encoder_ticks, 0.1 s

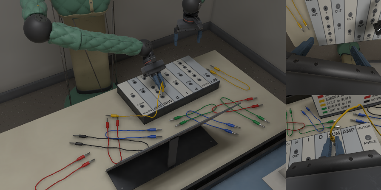R joints 85 -2 -114 97 -153 68 -76, 711 328 923, 72 28 -64, 35 -94 -1, 12. L joints 130 86 -137 127 87 -82 40, 549 497 1052, 0 0 -100, 0 -100 0, 110. Torso joints 770. Camera 1775 8 1938, -70 15 -70, 21 98 0
3020,2027,751,3149,305,2826,1180,12,3521,3024,484,3491,3036,1117,2505,110,770

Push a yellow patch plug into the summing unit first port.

3019,2028,750,3151,298,2826,1184,0,3521,3024,484,3491,3036,1117,2505,110,770
